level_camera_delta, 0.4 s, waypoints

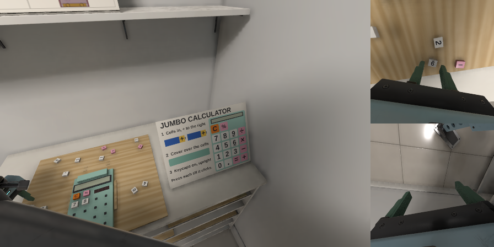R 332 994 -144, 0 100 1, -64 0 77, 110. L -603 596 219, 0 100 1, -7 1 -100, 38. Base. Head 12 41. Camera 1439, 0 66 75, 100 0 0

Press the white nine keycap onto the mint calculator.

R500500500 L501503499500501500500 B500500500
